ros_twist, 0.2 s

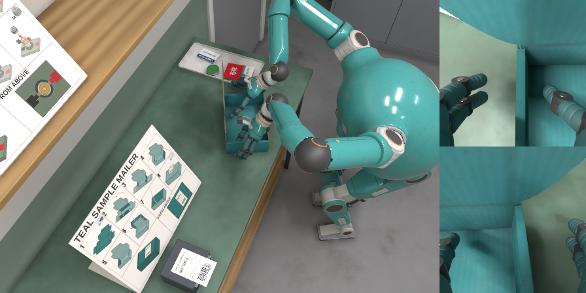R 558 -115 45, 72 -6 -69, -2 -100 7, 126, tips 0 -73 146, 12 72 147, -12 72 146. L 540 118 47, 53 16 -83, 0 -98 -19, 65, tips 0 45 146, 12 -38 146, -12 -37 146. Base. Camera 575 908 1199, 3 -57 -82, -100 1 -4

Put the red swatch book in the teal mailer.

right_twist: {linear: {x: -0.063, y: -0.003, z: 0.176}, angular: {x: 0.00, y: 0.00, z: 0.00}}
right_gripper: {position: 0.126}
right_thumb: {thumb_x: 0.000, thumb_y: 0.000, thumb_z: 0.000}
right_index: {index_x: 0.000, index_y: 0.000, index_z: 0.000}
right_middle: {middle_x: 0.000, middle_y: 0.000, middle_z: 0.000}
left_twist: {linear: {x: -0.065, y: 0.000, z: 0.181}, angular: {x: 0.00, y: 0.00, z: 0.00}}
left_gripper: {position: 0.061}
left_thumb: {thumb_x: 0.000, thumb_y: -0.029, thumb_z: 0.000}
left_index: {index_x: 0.000, index_y: 0.000, index_z: 0.000}
left_middle: {middle_x: 0.000, middle_y: 0.000, middle_z: 0.000}
cmd_vel: {linear: {x: 0.000, y: 0.000}, angular: {z: 0.00}}
